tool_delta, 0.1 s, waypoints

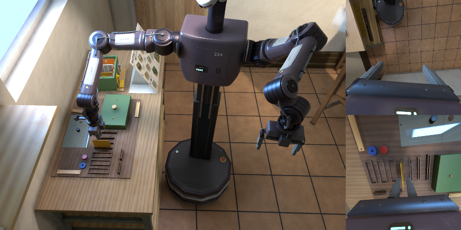R -402 1274 899, 0 100 0, 3 0 100, 17. L 358 861 552, 0 100 0, 98 0 -21, 110. Base. Camera 2266, 0 77 63, 100 1 0

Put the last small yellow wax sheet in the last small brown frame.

R499500526500500499500 L500500500500500500500 B500500500
